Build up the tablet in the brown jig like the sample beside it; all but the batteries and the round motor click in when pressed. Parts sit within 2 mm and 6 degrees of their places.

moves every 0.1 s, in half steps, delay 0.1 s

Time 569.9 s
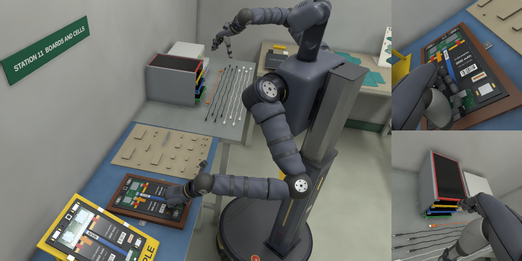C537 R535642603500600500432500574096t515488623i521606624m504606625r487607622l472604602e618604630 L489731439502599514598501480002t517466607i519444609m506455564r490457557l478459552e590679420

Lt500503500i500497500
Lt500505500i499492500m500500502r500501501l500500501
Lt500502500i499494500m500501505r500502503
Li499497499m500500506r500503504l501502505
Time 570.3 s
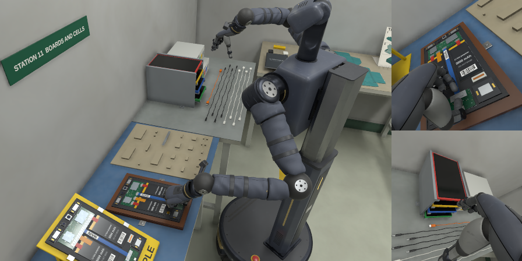C537 R535642603500600500432500574096t515488623i521606624m504606625r487607622l472604602e618604630 L489731439502599514598501480006t517469607i518440609m506455564r490458557l478459552e590679420

Lm500500506r500501506
Lm500500505l500500503
Lm500500502r500499503l500500503
Lm500500502r500500502l500500502
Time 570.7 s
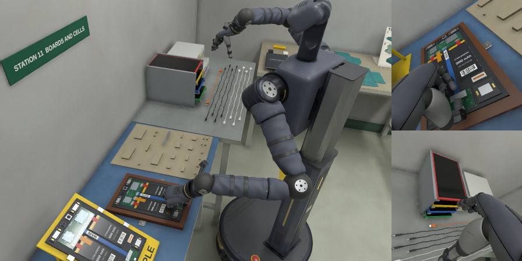C537 R535642603500600500432500574096t515488623i521606624m504606625r487607622l472604602e618604630 L489731439502599514598501480008t517470607i518437608m506456573r490460564l478461558e590679420

Lr500500502
hold
L502494500500500498500t499508501i499492500
L502482500497500497500t498516503i498483502
L504480499495500497500t497519510i498479512l500500501
L504490499493500495500t498516511
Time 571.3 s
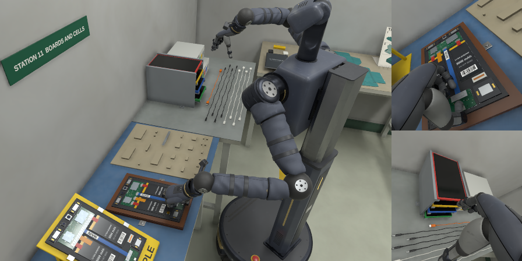C537 R535642603500600500432500574096t515488623i521606624m504606625r487607622l472604602e618604630 L489730439503599513598500481020t516477608i517429609m506456574r490460566l478461559e590678419

L506494499495500495500t498509508i499493507
L508492498495502495500
L512488499495502495500i500499501l501500500
L514486499493500495500t501500500
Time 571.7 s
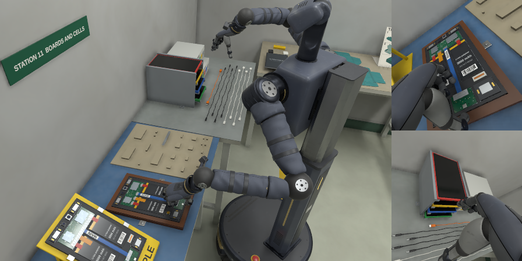C537 R535642603500600500432500574096t515488623i521606624m504606625r487607622l472604602e618604630 L490728438506599509598496480043t514493619i515414620m506456574r490460566l478461560e589677418

L514486497493500497500
L514488497495500497500
L516490496495500495500
L516494496495500495500
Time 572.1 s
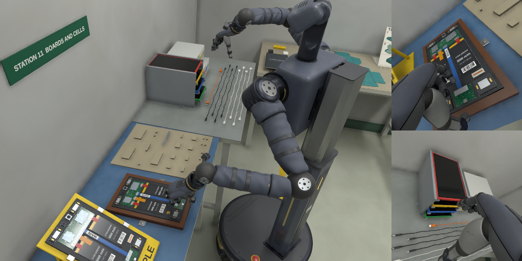C537 R535642603500600500432500574096t515488623i521606624m504606625r487607622l472604602e618604630 L493725438509600504598492480043t515493619i515413620m506456574r490460566l479461560e591674417

L516500496495500495500
L514500497495500495500
L514500499495502495500e505500503
L514500499495502495500e506508509
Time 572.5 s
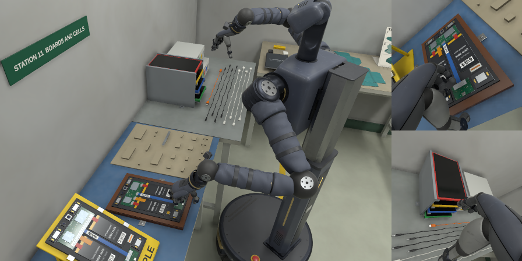C537 R535642603500600500432500574096t515488623i521606624m504606625r487607622l472604602e618604630 L496724437512599501597488481043t515493619i515413620m506456574r490460566l479461560e592673416

L510502498495500497500e505514513
L504508499e504518516
L500516500e502520516
L500526500
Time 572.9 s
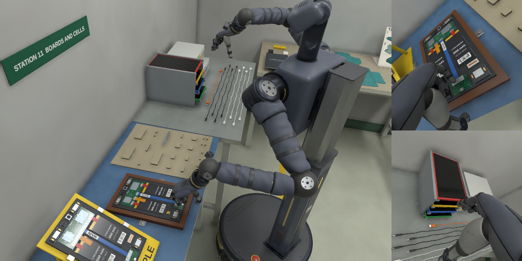C537 R535642603500600500432500574096t515488623i521606624m504606625r487607622l472604602e618604630 L499725436515599497597485481043t515493619i515413620m506456574r490460566l479461560e593675419

L500532500
L504542499
L506544499
Li501495503
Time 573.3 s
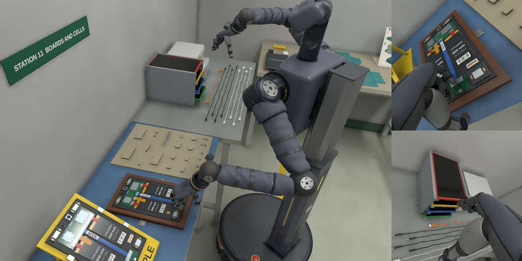C537 R535641604500600500432500574096t515488623i521606624m504606625r487607622l472604602e618604630 L498727437511599497597489481041t515493619i514417618m506456574r490460566l479461560e594678421

Li501494504
Li501492504
Li502491505
L509524496t501495494i502505492
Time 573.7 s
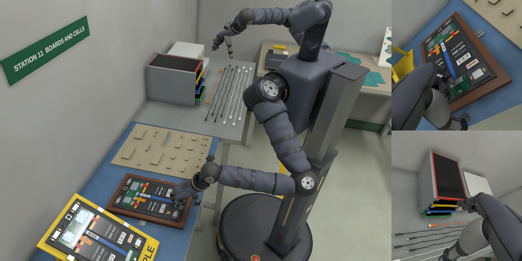C537 R535642604500600500432500573096t515488623i521606624m504606625r487607622l472604602e618604630 L498728437509600497598491481041t515493619i514418617m506456574r490460566l479461560e595678422

L507504496t502487488i503509491
L503488497t501488489i502512491
L500468500t501491493i501509497
L499468515t501494497i501506499
